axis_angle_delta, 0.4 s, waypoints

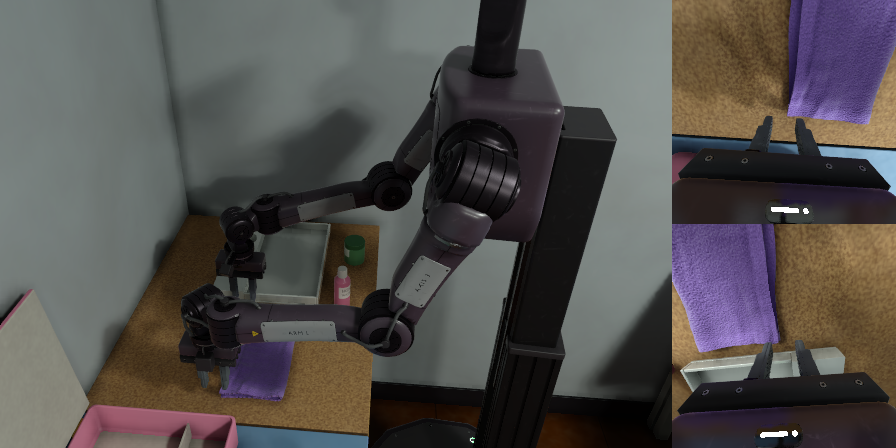R 558 -62 47, 0 0 -100, 100 6 0, 32. L 536 212 48, 0 0 -100, -100 -7 0, 32. Base. Camera 155 988 993, 14 -82 -55, -99 -17 1

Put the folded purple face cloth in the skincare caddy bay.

right position: -0.2 0.1 0.1
left position: -0.3 0.1 0.1
base: 0.0 0.0 0.0
